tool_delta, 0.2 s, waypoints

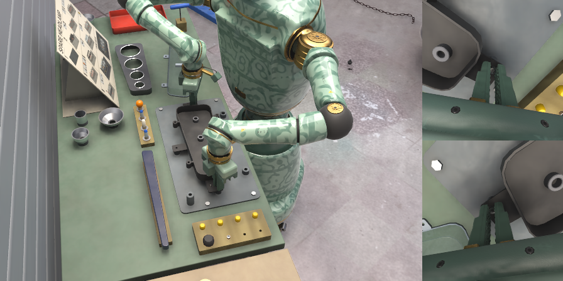R -56 1039 1189, 0 100 0, -16 0 -99, 8. L 26 1039 828, 0 100 0, 54 0 -84, 9. Base. Camera 1083, 0 72 69, 100 0 0

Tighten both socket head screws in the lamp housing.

R500501501499500556492 L500499501500501556491 B500500500
